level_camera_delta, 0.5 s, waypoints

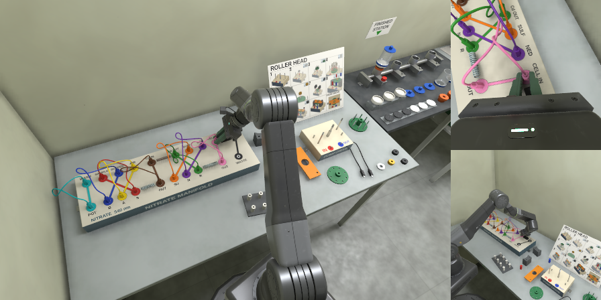R 11 934 760, -60 79 -10, -17 -1 99, 14. Base. Camera 1009, 4 80 60, 100 -5 0

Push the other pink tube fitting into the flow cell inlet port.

R499497500500500496486 B500500500
